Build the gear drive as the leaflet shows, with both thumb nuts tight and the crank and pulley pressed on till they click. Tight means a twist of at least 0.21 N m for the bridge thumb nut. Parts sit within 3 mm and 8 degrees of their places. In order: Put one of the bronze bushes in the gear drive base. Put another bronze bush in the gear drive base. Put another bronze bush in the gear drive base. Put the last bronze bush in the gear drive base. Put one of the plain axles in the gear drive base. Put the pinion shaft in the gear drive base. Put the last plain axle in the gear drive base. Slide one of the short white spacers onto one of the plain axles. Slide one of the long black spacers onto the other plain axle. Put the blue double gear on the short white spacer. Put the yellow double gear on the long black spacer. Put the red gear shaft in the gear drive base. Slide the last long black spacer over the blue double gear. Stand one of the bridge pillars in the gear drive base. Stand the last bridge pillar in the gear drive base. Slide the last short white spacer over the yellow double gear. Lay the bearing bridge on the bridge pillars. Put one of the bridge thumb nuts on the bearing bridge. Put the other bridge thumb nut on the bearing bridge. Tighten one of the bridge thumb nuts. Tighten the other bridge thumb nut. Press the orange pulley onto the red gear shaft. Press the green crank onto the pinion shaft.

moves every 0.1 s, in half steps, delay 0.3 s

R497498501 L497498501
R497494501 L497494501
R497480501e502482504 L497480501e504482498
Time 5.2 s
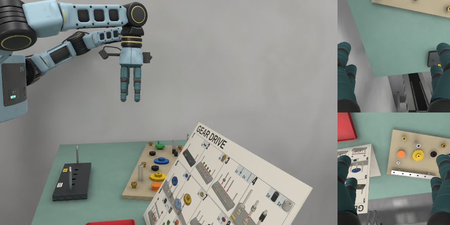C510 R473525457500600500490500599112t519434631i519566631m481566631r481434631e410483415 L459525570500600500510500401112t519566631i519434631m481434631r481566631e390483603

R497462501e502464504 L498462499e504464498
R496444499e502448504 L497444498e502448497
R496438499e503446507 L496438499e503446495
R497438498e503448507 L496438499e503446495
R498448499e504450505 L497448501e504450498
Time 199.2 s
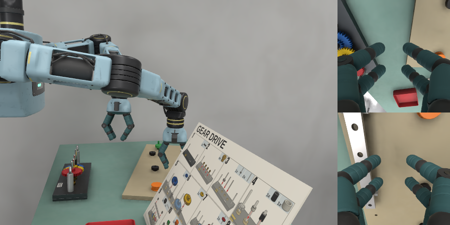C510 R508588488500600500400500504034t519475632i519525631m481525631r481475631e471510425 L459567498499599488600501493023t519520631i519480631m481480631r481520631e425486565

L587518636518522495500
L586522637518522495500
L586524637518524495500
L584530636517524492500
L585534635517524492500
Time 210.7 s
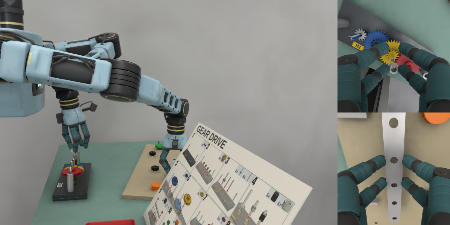C510 R508594487500600500400500504019t519483630i519518631m481518630r481483631e470513425 L426572480513598512567500426012t519514631i519486631m481486631r481514632e439487540

hold
Lr500496498
hold
Lm500503500r500496499
hold
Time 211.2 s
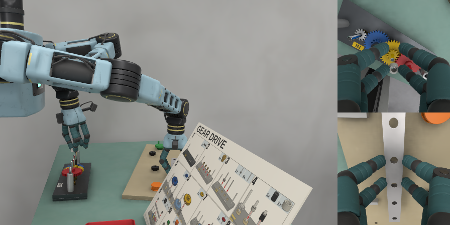C510 R508594487500600500400500504019t519483631i519518631m481518630r481483631e470513425 L427572480513598512567500426012t519514631i519486631m481486631r481514631e439487540

hold
hold
hold
L497512501503500502500m500504498
L496524502506500506500
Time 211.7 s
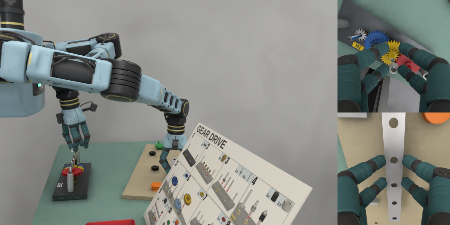C510 R508594487500600500400500504019t519483631i519518631m481518630r481483631e470513425 L427572480513598512567500426012t519514631i519486631m481486632r481514631e439487540

L496532502506500506500
L497530501r500497499
L497524501502500501500
L496518499
L496514499
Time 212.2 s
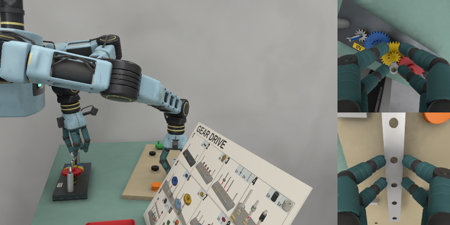C510 R508594487500600500400500504019t519483631i519518631m481518630r481483631e470513425 L426575480510598514567503426012t519514631i519486631m481486631r481514631e440489538

L498512499
L498508499
Lm500503498
hold
hold
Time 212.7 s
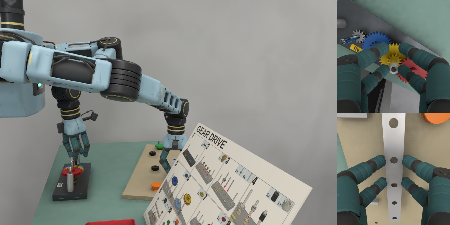C510 R508594487500600500400500504019t519483631i519518631m481518630r481483631e470513425 L426580480510598515567504426012t519514631i519486631m481486631r481514631e441492537

hold
hold
L497500501m500503499
hold
hold
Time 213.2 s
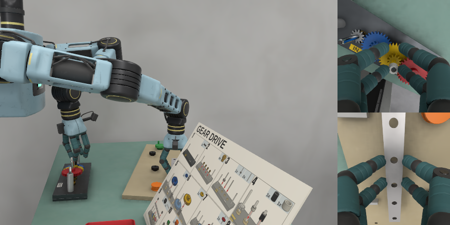C510 R508594487500600500400500504019t519483631i519518631m481518630r481483631e470513425 L426580480510598515567504426012t519514631i519486631m481486630r481514631e441492537

Lm500503500
L497508501
L497524501
L497530501
L498524499
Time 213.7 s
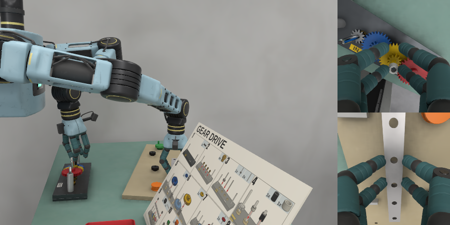C510 R508594487500600500400500504019t519483631i519518631m481518630r481483631e470513425 L426580480510598515567504426012t519514631i519486631m481486631r481514631e441492537

L498514499t500505500i500495500m500498499r500503500
Lm500497499
L497500501m500496499r500504500
Lm500497500r500504500
Lr500504500
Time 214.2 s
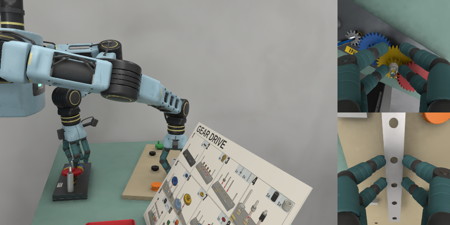C510 R508594487500600500400500504019t519483631i519518631m481518630r481483631e470513425 L426585480510598515567504426014t519515631i519485631m481485631r481515631e442495536

Lr500504500
hold
Lr500503501
L498490499
Rt500508498i500483493m500485494 L498474499
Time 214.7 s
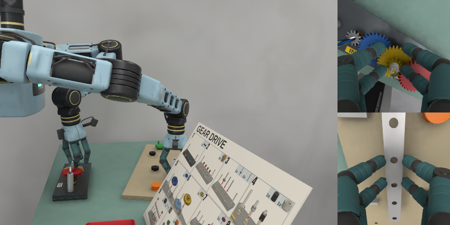C510 R508594487500600500400500504019t519483631i519518631m481518630r481483631e470513425 L426585480510598515567504426021t519519631i519481631m481482631r481518630e442495536

L498450499
L500428500r500499500
L515424520499486502500
L544434556496462502500
L572456590495438504500
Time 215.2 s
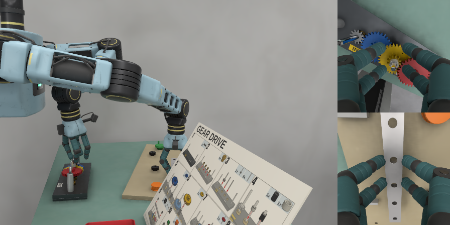C510 R508594487500600500400500504019t519482631i519517630m481518630r481483631e470513425 L426581480510598515567504426021t519519631i519481631m481482631r481521631e441493537

L591476612493424503500
R490484500 L595494620493418503500
R479458498500498500500 L597504621493416500500e430508597
R450434495500496500500 L597510621494416498500e436512577
R412422494500492500500 L595516620494416498500e444516561
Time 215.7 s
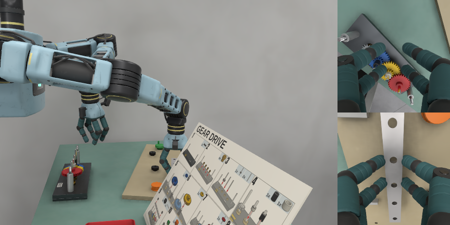C510 R508594487500600500400500504019t519482631i519517630m481518630r481483631e470513425 L439569495503599513589503454022t519519631i519481631m481482631r481520631e432486556

R379424490499490502500 L595522620495418497500
R358434489499488502500 L595526620495418497500
R348448489499488502500 L595534620496418495500
R344460489499488502500 L594540619494420494500
R341468489498488503500 L590552614496422492500
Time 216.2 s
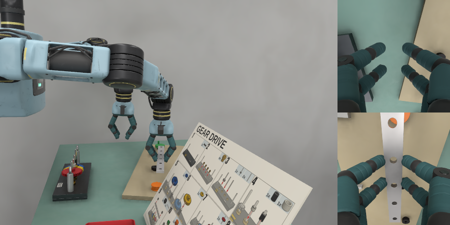C510 R496582487501600500400501500019t519482631i519517630m481518630r481483631e473504416 L458571518497600507600503508022t519519631i519481631m481482631r481520631e419490573

R341474489498486503500 L586566609498424492500
R341480489499486504500 L572576590500436493500
R339486488501486503500 L551580564500454493500
R339494488501486503500e494492549 L529566536502474494500
R336502489499486502500 L510540517e512514489
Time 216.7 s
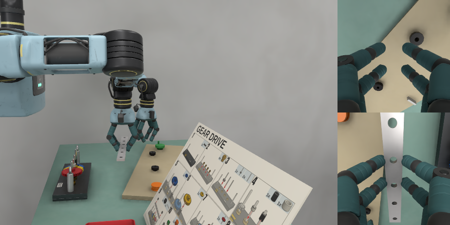C510 R460572485501600500401501490019t519482631i519517630m481518630r481483631e473497412 L480582545497600500575502566022t519519631i519481631m481482631r481520631e417497576

R357516490499488502500 Le510504492
R390530491499492502500
R431532492
R466522494
R486508495501498503500 L499500497500500500500
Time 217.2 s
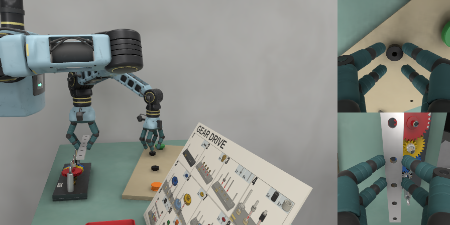C510 R427573483501600500402501481019t519482631i519517630m481518630r481483631e471496423 L485593552500600500564500577022t519519631i519481631m481482631r481520631e420503574

L499498497
hold
hold
hold
hold
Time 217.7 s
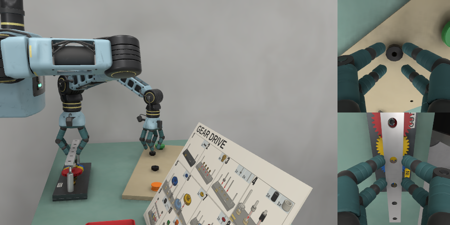C510 R421576482500600500402500479019t519482631i519517630m481518630r481483631e470499429 L485593552500600500564500577022t519519631i519481631m481482631r481520631e420503574

L499498497
Rt500510496i500485494r500516493
hold
L498498496
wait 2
R501506498
R504512498499502497500
R504516498
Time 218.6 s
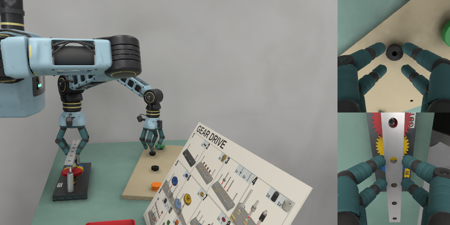C510 R421576482500600500402500479019t519483631i519518630m481518630r481483631e470499429 L485593552500600500563500577022t519519631i519481631m481482631r481520631e420503574

R501516498
R498518499
R498518499
R498518499
R499516497
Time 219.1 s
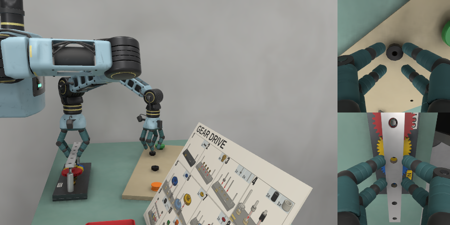C510 R422579482501600500402501480019t519483631i519518630m481518630r481483631e470500429 L485593552500600500563500577022t519519631i519481631m481482631r481520631e420503574

R499516497
R498516496
hold
hold
R498500499
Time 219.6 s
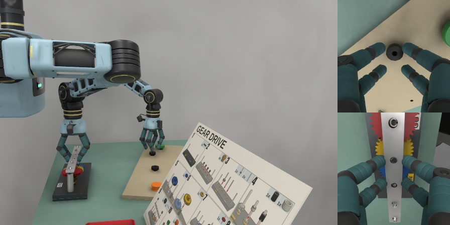C510 R422583483501600500402501480019t519483631i519518630m481518630r481483630e470502430 L485593552500600500563500577022t519519631i519481631m481482631r481520631e420503574

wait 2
Rt500505499i500492498m500492498r500508497 L501506498
Rt500501500i500501500m500499500r500500501 L502516497
Rt500498500i500502500m500502500r500498500 L502528497
Rt500496500i500504500m500504500r500497500 L502532497t500495500i500504500m500504500r500495500
L499526497
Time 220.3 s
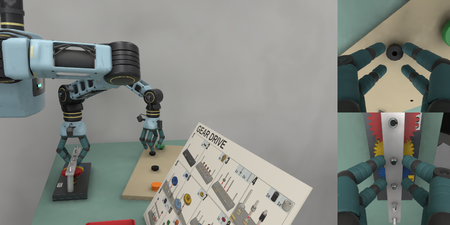C510 R422585483501600500402501480019t519483631i519518631m481518630r481483630e470503430 L485593552500600500564500577022t519519631i519481631m481482631r481520631e420503574

R499496497i500501500 L498516499t500495500i500504500r500495500
R499480497t500499500i500501500r500498500 L498506499t500495500i500504500m500504500r500495500
R499460497t500501500i500500501m500499500r500500501 Lt500496500i500504500m500504500r500495500
R499432497500498500500t500504499i500495499m500495499r500506499 Li500504500
R506416502500492500500t500503500i500497500m500497500r500502500 Lt500498499i500503499m500502499r500496498
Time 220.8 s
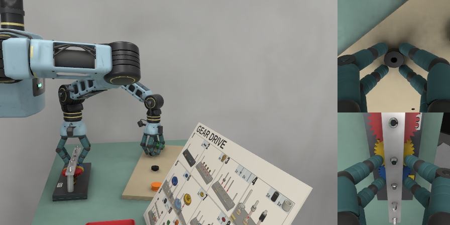C510 R422585483501600500402501480027t519479631i519522631m481522631r481480631e470503430 L486599552500600500563501577014t519515631i519484631m481485631r481516631e422507572

R543424515500462500500t500504499i500494498m500495499r500505498 Lt500494498i500508497m500508497r500491496
R584446530499430502500t500499500i500501500m500501500r500499500 Lt500491496i500513494m500513494r500486493
R613472540499406502500t500499501i500501501m500500501 Lt500492496i500513494m500513494
R624492545499396502500t500499501m500501501r500498501 Lt500492496i500512494m500513494r500489495
R627506545500392500500 L499496497i500512495m500511495r500489495
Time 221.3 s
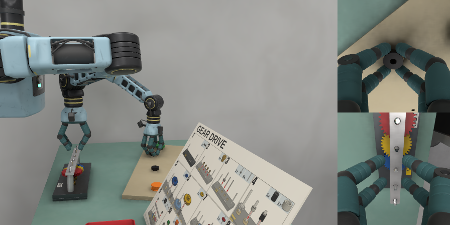C510 R424571483501600500404501474021t519482631i519518630m481519630r481482631e471496427 L486599552500600500563500577004t519509630i519489630m481489630r481509630e422507572

R627514545501392498500 L497486498m500509496
R627520545501392498500 L497464498m500509496
R627528545501394498500 L497436498
R627536545502394497500 L499404497
R627546545504394498500 L499382497
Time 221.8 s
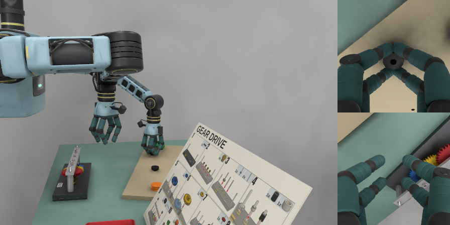C510 R447569492499600499441499419022t519481631i519519631m481519631r481481631e472497422 L486599552500600500564500577000t520506629i519492629m481494628r481506628e422507572

R625564543504394498500 L498384499
R617580541502400497500 L497400498
R589588529502424497500 L497438498
R558584518502450497500
R527558506503474495500
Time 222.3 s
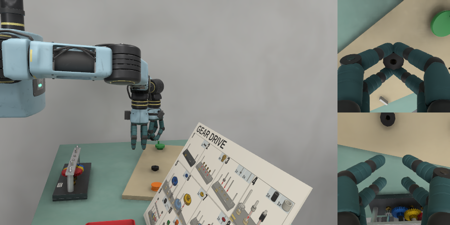C510 R475576502499600499516499401022t519481631i519519631m481519631r481481631e470505429 L486582552501600500563500577000t520506629i519492629m481494628r481506629e418498576

R510530500
R501508498
hold
R498500499
hold
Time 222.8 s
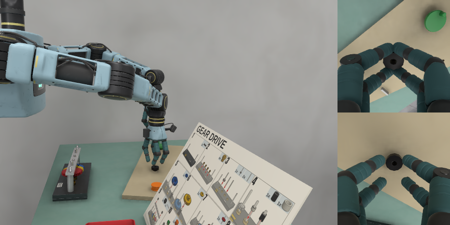C510 R490592508499600499559500419022t519481631i519519631m481519631r481481631e465515439 L486572552500600500563500577000t520506629i519492629m481494628r481506629e416495576

R498508499
R499516497
R499528497
R499532497t500506500i500494500m500495500r500505500
R498528499
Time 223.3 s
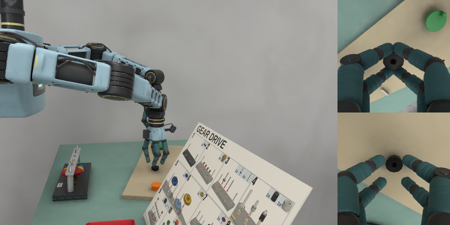C510 R491593508500600500559500419022t519481631i519519631m481519631r481481631e465515439 L486572552500600500563500577000t520506629i519492629m481494628r481506629e416495576

R498516499500500500500t500506500i500494500m500495500r500505500
Rt500505500i500494500m500495500r500505500
R498502496t500501500i500498500m500499500r500501500
Rt500505498i500493497m500494498r500506498
Rt500508496i500488494m500488495r500512495
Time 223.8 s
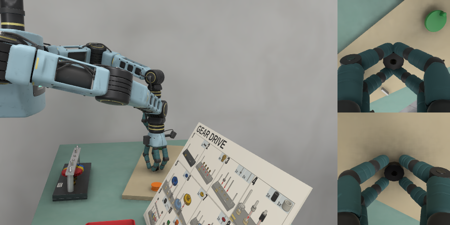C510 R491599508500600500559500419011t519487631i519514631m481515631r481485631e463518441 L486572552500600500563500577000t520506629i519492629m481494628r481506629e416495576

Rt500511495i500484492m500484493r500516493
Rt500508496i500488494
Ri500488495
Rt499507497
R497494498
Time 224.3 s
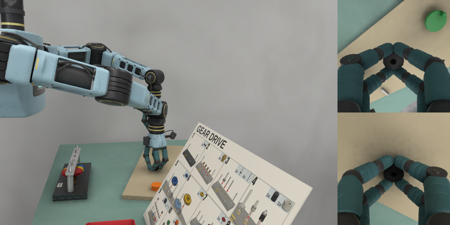C510 R491599508500600500559500419000t519493629i519507629m481508629r481492629e463519441 L486572552500600500563500577000t520506629i519492629m481494628r481506629e416495576

R497486498
R496466495500496500500
R492444490500488500500
R479418474500464500500
R461404457500438500500
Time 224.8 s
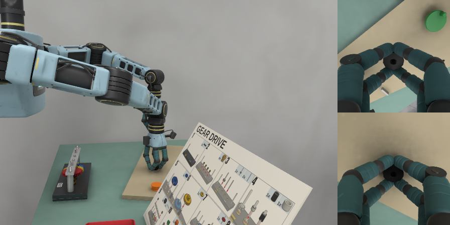C510 R491599508500600500559500419000t519493629i519507629m481508629r481492629e463518441 L486572552500600500563500577000t520506629i519492629m481494628r481506629e416495576

R452408443500416500500
R446424437499406502500 L496494495500498500500
R444442436498402503500e520456431 L485480483500490500500
R444452436498400503500 L469464467500480500500
R444460436499400502500 L441460441500464500500
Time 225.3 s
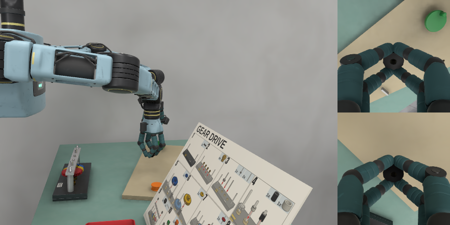C510 R486583502501600501580499440000t519493629i519507629m481508629r481492629e470508429 L486572552500600500563500577000t520506629i519492629m481494628r481506629e416495576

R444466436497400501500 L418464418500448500500e471468514
R443472435497400501500 L402478402500438500500
R444476436497400501500 L398490397502434501500
R444482436498400503500 L396504396499432502500
R446484437498400503500 L401514400499434502500
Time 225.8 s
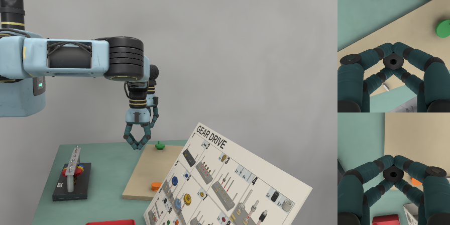C510 R475573491501600501600499502000t519493629i519507629m481508629r481492629e473500414 L480567545500600500552500585000t520506629i519492629m481494628r481506629e412491579

R444488436498400503500 L416528417498446503500
R444492436497400501500 L438536439498460503500
R444498436497400501500 L464530464499478502500t499498499i500507496m500507497r500491496
R447504440497402501500e493494457 L482516483t499498500i500506497m500506498r500492497
R454514447499416502500e492498461 Lt499499500r500493497
